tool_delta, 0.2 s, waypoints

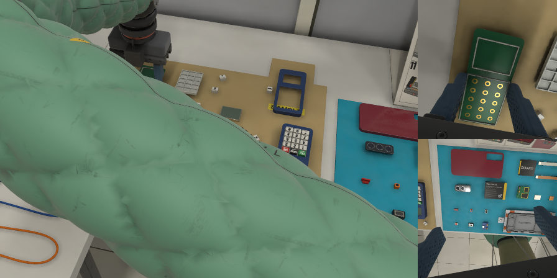R 424 348 531, 0 100 0, 100 0 8, 110. L -122 626 676, 0 100 1, 98 0 -22, 50. Base. Camera 1458, 1 77 64, 100 -2 0

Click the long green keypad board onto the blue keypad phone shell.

R500500500500500500500 L468538460499500501495 B500500500
